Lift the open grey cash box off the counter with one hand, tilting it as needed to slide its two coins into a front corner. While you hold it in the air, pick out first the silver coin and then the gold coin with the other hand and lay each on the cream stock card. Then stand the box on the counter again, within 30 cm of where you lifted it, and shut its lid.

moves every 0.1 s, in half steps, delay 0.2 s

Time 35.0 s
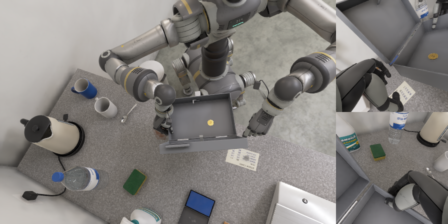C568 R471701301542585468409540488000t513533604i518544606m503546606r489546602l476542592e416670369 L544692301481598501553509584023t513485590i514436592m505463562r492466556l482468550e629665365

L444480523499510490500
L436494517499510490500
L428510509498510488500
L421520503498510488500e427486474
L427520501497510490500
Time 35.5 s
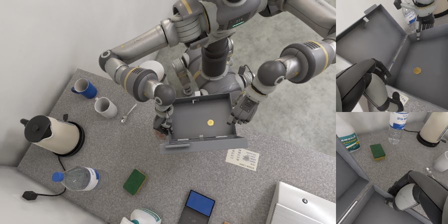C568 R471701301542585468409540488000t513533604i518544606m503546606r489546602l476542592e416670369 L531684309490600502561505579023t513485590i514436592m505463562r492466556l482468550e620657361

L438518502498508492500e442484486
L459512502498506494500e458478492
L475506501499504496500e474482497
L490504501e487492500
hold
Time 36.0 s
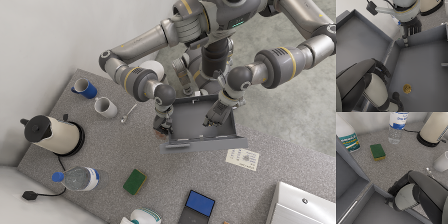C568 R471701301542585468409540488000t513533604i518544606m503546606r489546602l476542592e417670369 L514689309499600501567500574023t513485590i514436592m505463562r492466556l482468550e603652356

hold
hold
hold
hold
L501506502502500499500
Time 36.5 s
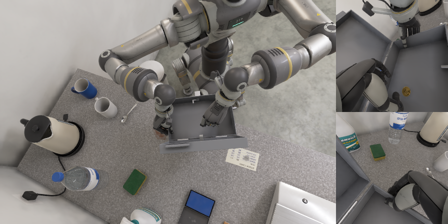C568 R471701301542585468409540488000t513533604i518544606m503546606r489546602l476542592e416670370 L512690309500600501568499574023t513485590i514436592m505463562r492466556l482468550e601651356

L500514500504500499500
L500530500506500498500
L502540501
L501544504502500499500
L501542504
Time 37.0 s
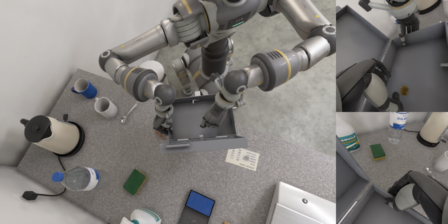C568 R471701301542585468409540488000t513533604i518544606m503546606r489546602l476542592e416670370 L512692309501600503568498574023t513485590i514436592m505463562r492466556l482468550e601653355

L501534504
L501522502
L501512502
L501506502
L501502502
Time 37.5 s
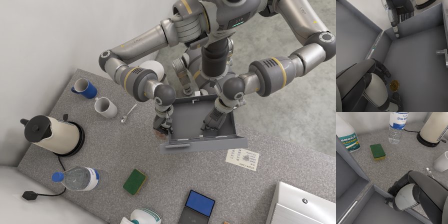C568 R471701301542585468409540488000t513533604i518544606m503547606r489546602l476542592e416670370 L513703309501600504568496574023t513485590i514436592m505463562r492466556l482468550e601659355

hold
Lt500499500i500502499
L501500502t500496500i500505500
Li500505500
Li500505500
Lt501497500i501505500
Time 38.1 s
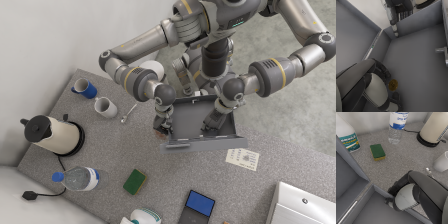C568 R471701301542585468409540488000t513533604i518544606m503547606r489546602l476542592e417670369 L513704310501600504568496574021t513484590i514438591m505463562r492466556l482468550e601660355

Li501505500
Lt501497500i501505500
Lt500497500i500505500
Lt500497500i500505500
Lt500499499i500502499
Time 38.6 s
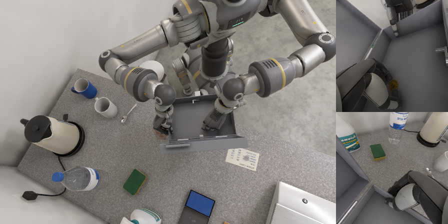C568 R471701301542585468409540488000t513533604i518544606m503547606r489546602l476542592e416670369 L513704310501600504568496574012t514479590i515446591m505463562r492466556l482468550e601660355

Lt500496498i501503498m500500497r500500498l500499498
Rt505536478i497475485m501480487r502493497l498496498 Ll501500498
Lt500495498i501506498r500500497l501500498
Lm500500497l500500498
hold
Lm500500497r500500498l500500498
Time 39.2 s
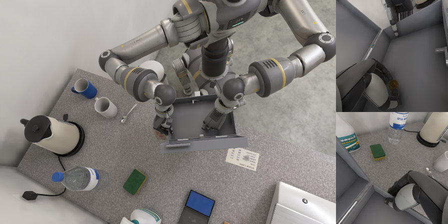C568 R471701301542585468409540488000t513533604i518544606m504547606r489546602l476542592e416670369 L513704310501600504568496574011t514478591i515446592m505463560r492466554l483467548e601660355

hold
Lm500500498r500500498l500499498
L501496502
L501492502e498488501
L501484502m500499499r500499499l500499499
L500476500
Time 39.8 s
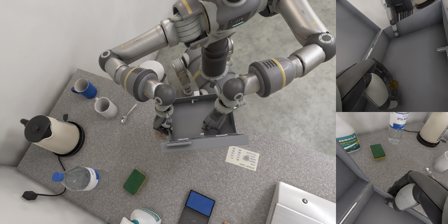C568 R471701301542585468409540488000t513533604i518544606m504546606r490546602l476543591e416670369 L513704310501600504568496574011t514478591i515446593m505463555r492467550l482466545e601659355

L500460500
L500446500r499499499
L502436499
L510436497e502466508
R495494504502502491500 L532450496501500504500e527468513
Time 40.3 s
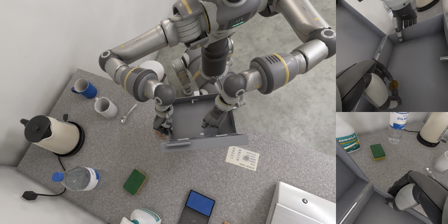C568 R471701301542585468409540488000t513533604i518544606m504546606r490546602l476543591e416670370 L513696309501600504568496573011t514478591i515446593m505462554r492465549l482465544e601655355

R488496502500504492500 L557468495503502510500e555488517
R477498501500508492500 L581488492502502514500
R466500500499512490500 L591504489503502516500
R454502499499516490500e494520523 L583522483503502516500
R446504500499520490500e492524523 L564538477502502514500e538532507
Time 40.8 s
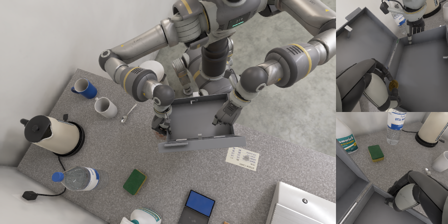C568 R468702301540585466409540490000t513533604i518543606m504546606r490546602l476543591e416671371 L524685308495600505568499573011t514478591i515446593m505462554r491465549l482465544e611651359

R441508499500520492500e493524525 L545554468503502511500e528550510
R439504500495520491500t506537478i497476486m501480488l499495498e495520526 L526564463501502510500
R442506501497520490500e495518526 L514582458501500510500
R445506498498520492500e496518522 L506588450501500510500e494536493
R451502498496518493500e497516518 L499588448501502510500e466562491
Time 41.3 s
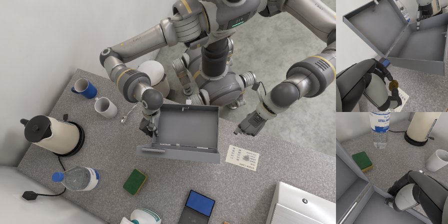C568 R455704300534585460408539504000t513533604i518544606m504546606r490546602l476542591e414675377 L539694301484598508569506572011t514478591i515446593m505462554r491465549l482465544e624665362

R459500502495514491500e501512516 L498584451500500508500
R473498502497508490500e500508513 L497590455502500508500
R486500502497504490500e498508509 L499582456500500508500
Re498508507 L500560466500500506500e461542495
L501532481e469522501
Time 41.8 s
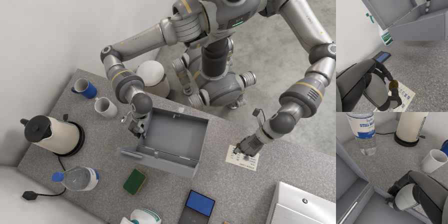C568 R442707299526585454409538519000t512533604i518543606m503546606r490545602l476542591e413678381 L539718288475596510569511571011t514478591i515446593m505462554r491465549l482465544e615682359

Rt507537478r500493496l501496499 L499510496498500501500e482508501
R499494504 Le496506499
L503504497
hold
hold
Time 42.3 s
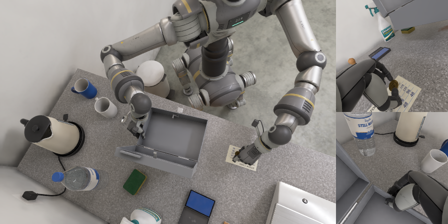C568 R441708299525585454410538520000t512532604i518543605m503546606r489546601l476542592e413678381 L539730281471595510569513571011t514478591i515446593m505462554r491465549l482465544e609689359

hold
L501498502
hold
hold
hold
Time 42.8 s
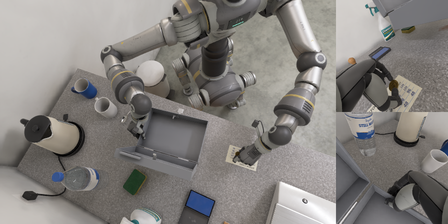C568 R441708298525585454409538520000t513532604i518543606m503546606r489545601l476542591e413678381 L539730281471595510569513571011t514478591i515446593m505462554r491465549l482465544e609689359

L500498500
hold
L501502502
L501508502
Rr502494497l502495498 L501516502
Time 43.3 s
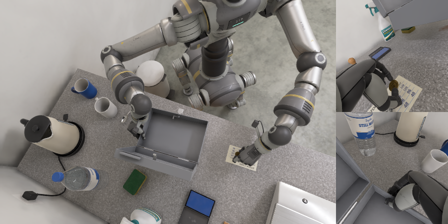C568 R441708298525585454409538520000t513532604i518543606m503546606r489545601l476542591e413678381 L539730281471595510569513571011t514478591i515446593m505462554r491465549l482465544e609689359

L501524502
L501526502
L501522502
L502516501i501507496
Rm502480487r500495498 L502508501
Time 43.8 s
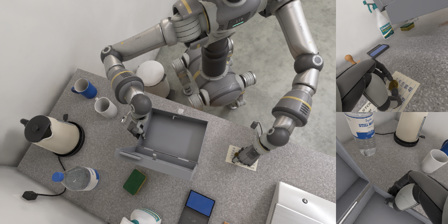C568 R441708298525585454409538520000t513532604i518543606m503546606r490545601l476542591e413678381 L539736281471595510569513571011t514478591i515446593m505462554r491465549l482465544e608692359

L501504502t500498499i501504498
Lt500500499i500500501
Lt500501500i500499500
hold
Lt500502500i500497499m500500501r500500501l500500501
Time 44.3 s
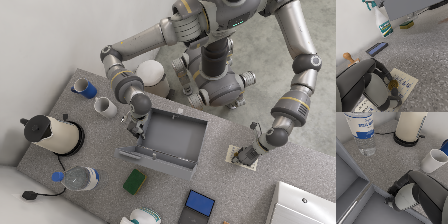C568 R441708298525585454409538520000t513532604i518544606m503546606r489545601l476542591e413678381 L539738281471595510569513571011t514478591i515446593m505462554r491465549l482465544e607693359

Lt499505500i499494500m500501504l500500502
Lt499508500i499491499m500501506r500500502l500501503
Lt499506500m500501506l501502504
Lt500502500r500500502l501501504
Li500499500m500500502l501501502
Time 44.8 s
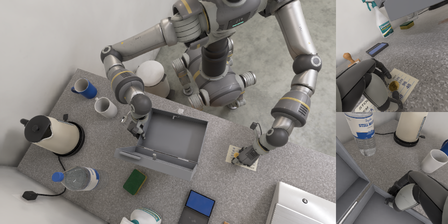C568 R441708298525585454409538520000t513532604i518544606m503546606r489545601l476542591e413678381 L539738281471595510569513571019t514483591i514440592m505463558r491465550l482466545e607693359

Lm500500501r500500502l500500502
hold
Lr500500502
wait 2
Lr500501501
hold
L500500500t500500499
Lr500500501
Ri497475485r501496498l503495498 Lt499500499
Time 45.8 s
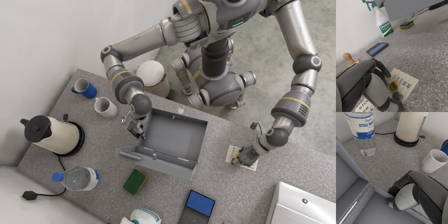C568 R441708298525585454409538520000t513532604i518544606m503546606r489545601l476542591e413678381 L539738281472595510569513571023t514485591i514436591m505464562r491466555l482467550e607693359

Lt499500500
hold
R499494504 L501498502t500500501
R499500504 L501492502
R501510502 L501482502
R501528502 L501466502
R499544502e498510509 L503450503t500501500e515470495
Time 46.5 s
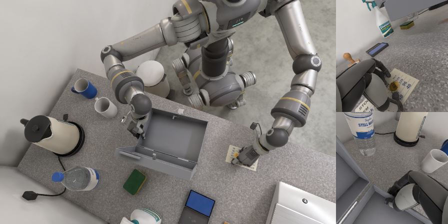C568 R441708299525585454410538520000t513532604i518543606m503546606r490545601l476541592e413678382 L539738281471595510569513571023t513485590i514436591m505464562r491466556l482467550e607693359

R499554504e498512509 L509436508499500502500e529464500
R501556504e500510508 L517428514494500502500t500502500i499498500e542466506
R501550504e500508506 L530424524490500503500t500502500e562468517
R499538504e499508504 L541420533487502504500e573470526
R499530504e499508504 L547420538485502505500t499503500i500497500e575472534
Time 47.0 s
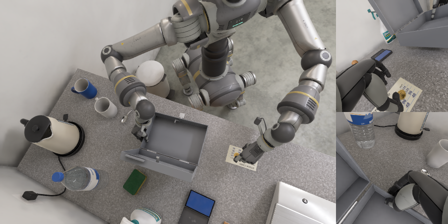C568 R441722298525585454410538520000t513532604i518544606m503546606r490545601l476541592e413679383 L541724282471595508569515571024t513486591i513436591m505464562r491466556l482467550e613686359

R499526504e499508504 L545420539485500507500t500502500i500498500e569472536
R499520504e501508504 L540426534487500506500t500504501i500496501
R499514504m502479487r500497499l504495498e501508504 L536438529489500503500t500501500i500499500
R501508502e501506504 L525456522492500502500t500502501i500498501
R501504504495500491500e503506503 L515470514494500502500
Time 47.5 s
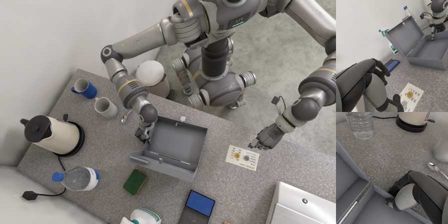C568 R441733298525585454409538520000t513532604i518544606m503546606r490545601l476541592e413678382 L552702291467594495568528568029t513490591i513432592m505464562r491466556l482467550e632678368

Re499510504 L506488507
Re500512506
Re500512506
Re500512506
Re500512506
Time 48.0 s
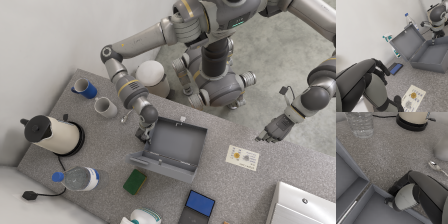C568 R441734298525585454409537520000t513532604i518543605m503546605r490545601l477541592e413678382 L556696294466593491568531567032t513491592i513430593m505464562r491466556l482467550e637676371

hold
R501508502496500501500t503521491i498486494m501489494r500499500l501498499
Rt499500500i500499500m500499500r500499500l500501500
Rt500499500i499501500m500501500r500501500
R501508502498500492500m500502501r500502500
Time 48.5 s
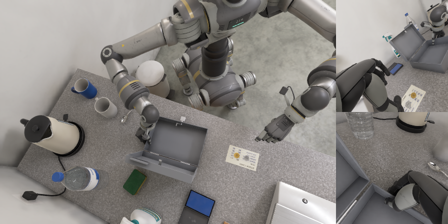C568 R441734298523586454408535520000t514532604i519543605m503545605r490544601l477540591e413678381 L556696294466593491568531567032t513491592i513430593m505464562r491466556l482467550e637676371

Rt500500499i499501499m500502500l500501500
R501506502i499501499m500502500r500503501l499502500
Rt499496500i500505499m500506500r500507501l499507501
Rt499491500i500512499m500511500r500511501l500513500
Rt499488501i500514500m500515500r500517502l501515500
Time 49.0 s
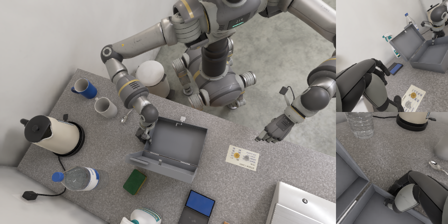C568 R441734298525584452409538519005t514530604i518547605m503547605r490545600l477543592e413678382 L556696294466593491568531567032t513491592i513430593m505464562r491466556l482467550e637676371

Rm500517500r500517502l500510500
Rt500496501m500515501r500518502l500506500
Rt500499500i500501500m500512501r499519502l500506500
Rr499518502l500506500
Rm500508502l500503500
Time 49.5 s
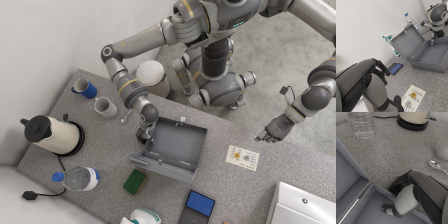C568 R442733298525584452409538519030t513518605i518561605m504561603r491556600l477558592e413678382 L556696294465593491568531567032t513491592i513430593m505464562r491466556l482467550e637676371

Rm499506502r498516502
Rm499504502l499501500
Rm499504502r498516502
Rm499503503r498516503
Rm500502503
R493512506r497516503e499496504 L498492499e495504504
R493500504m500502502r497517503l500499500e496466501 L496478501e483508507
R493482504500500500500m500501501e495434497 L497460503498500499500e472502513
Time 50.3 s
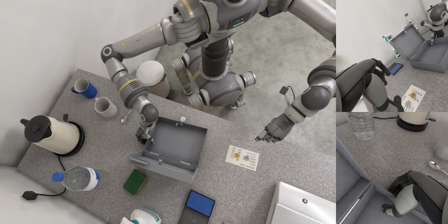C568 R442733298525584452409538519031t513518604i518561605m503563606r490561601l477563592e413678382 L556695294465593491568531567032t513491592i513430593m505464562r491466556l482467550e637676371

R495464506498500499500m500497499e495424497 L497448503e465492517
R499450504m500496498r500497500e496430499 L499442502e461484516
R501452502r502487499e499440498 L501450502500500500500e463478515
R500456500m500498499r502486499e499446496 L501458498e467474514
R498464501m500499500r501490499e501454498 L499466498e469472514
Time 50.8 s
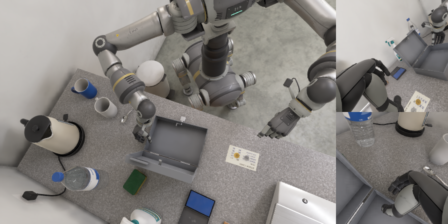C568 R441723298526583451410539518031t513518604i518561605m503562606r488574604l477562592e412663382 L556682295466593490568532566032t513491592i513430593m505464562r491466556l482467550e630675374

R499464502e501456498 L500466500e469472514
R500460500501500502500e501456498 L501462498e468470512
R500464500502500501500e503458497 L501464498e469470509
R502468499e503462497 L501470498502500499500e471472509
R500470500e503464497 L499472498e471474507
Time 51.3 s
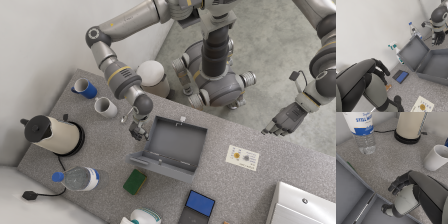C568 R441712299525583451410538519030t513518604i518561605m503561605r489561603l477562592e412650381 L556671295466593490568532566032t513491592i513430593m505464562r491466556l482467550e621667378

R500472500e503466497 L501474498e469478507
R500480500502500501500e503472495 L499484498501500502500e471486507
R502494499 L501498498e480500504
Le492506500
hold
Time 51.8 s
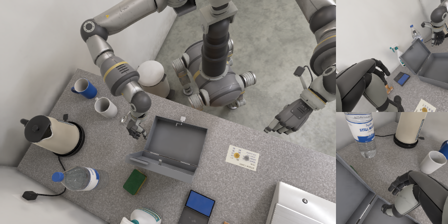C568 R441705299525584452409538519030t513518604i518561605m503561605r489561603l477562592e413640381 L556665294465593491568532566032t513491592i513430593m505464562r491466556l482467550e613660380

hold
hold
R501490496501496502500t500499500i500501500m500501500r500501500l500502500
R503480491502490506500t500498500i500502500m500502500r500503500l500503500
R507460483504480513500t500495500i500505500m500505500r500505500l500505500
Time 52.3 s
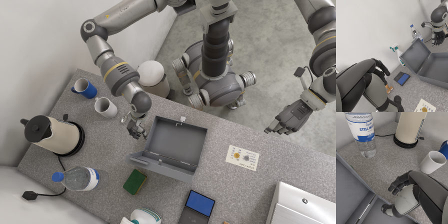C568 R441705299525584453409538519030t513518604i518561605m503561605r489561603l477562592e413640380 L556666294465593491568532566032t513491592i513430593m505464562r491466556l482467550e612661380

R510444478506472519500t500498500i500502500m500502500r500502500l500501500
R512432471509466522500t500496500i500504500m500504500r500504500l500503500
R514426469509464524500t500498500i500501500m500501500r500501500l500501500
R515426466508462525500t500495500i500504500m500504500r500504500l500505500
R515432466508462525500t500499500i500501500m500501500r500501500l500501500
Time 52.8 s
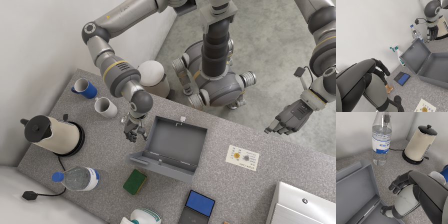C568 R443691293521591464402522498039t513514604i518565605m503566605r489566603l477567592e415640377 L556665294465593491568532566032t513491592i513430593m505464562r491466556l482467550e612661380

R512442463509462524500t500496500i500504500m500504500r500504500l500504500
R509454460509462524500t500494500i500507500m500506500r500506500l500504500
R508468456508462525500t500490500i500510500m500509500r500510500l501506499
R506480452508462527500t500491500i500508500m500508500l500506498
R503490449508462527500l500505498
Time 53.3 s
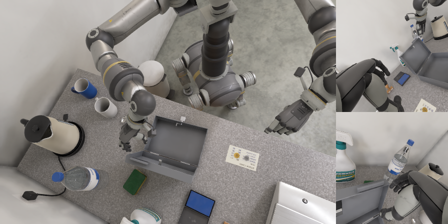C568 R446675283510597477407501463052t512507604i518572605m503572605r489572603l477574592e420640369 L556666294465593491568532566032t513491592i513430593m505464562r491466556l482467550e612661380

R501500448508464525500
R500504450507466523500
R499504456506468521500
R501504468505476515500
R501504481502486508500
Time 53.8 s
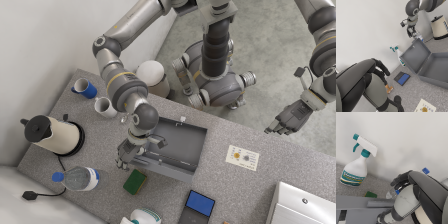C568 R446674270493599486427485434065t512500604i518578605m503578605r489578603l477578591e426641362 L556666294465593491568532566032t513491592i513430593m505464562r491466556l482467550e612661380

R499502490501494504500
hold
hold
hold
R501506502
R501516504
